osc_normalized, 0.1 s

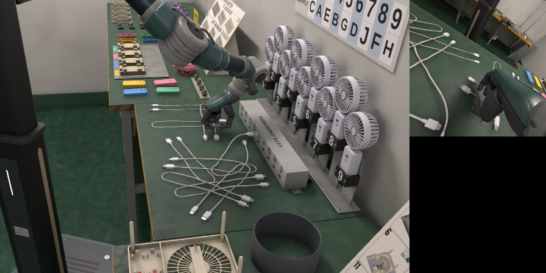R 239 -491 816, -8 -2 -100, -31 95 1, 6, tips 17 31 106, 18 62 108, 7 43 74, -10 40 66, -22 39 60. Base. Camera -902 -703 1470, 84 19 -51, 24 -97 4

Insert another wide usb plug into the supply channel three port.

[-0.012, -0.006, -0.003, 0.006, -0.012, -0.014, 0.87, 0.000, 0.000, 0.000, 0.000, 0.000, 0.000, 0.000, 0.000, 0.000, 0.000, 0.000, 0.000, 0.000, 0.000, 0.000, 0.000, 0.000, 0.000]
